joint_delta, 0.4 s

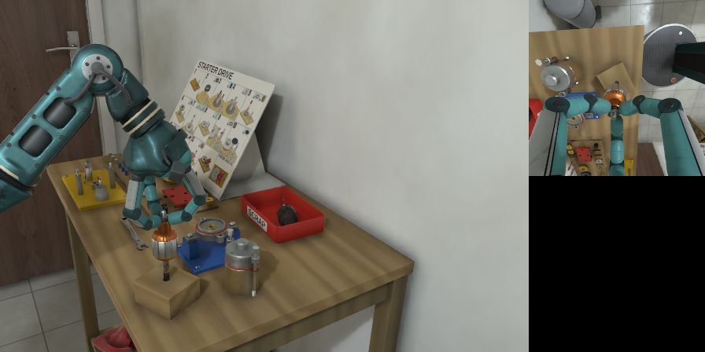R joints 2 8 125 -21 -98 -155, 434 -53 142, 0 0 -100, -80 60 0, 15, tips 0 -18 136, 11 6 136, -14 8 136. Torso joints 715. Base. Camera 187 -659 494, 54 75 -39, 81 -58 2

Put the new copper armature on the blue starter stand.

R438610405463469536485t500509494i490495493m511493490 B500500500
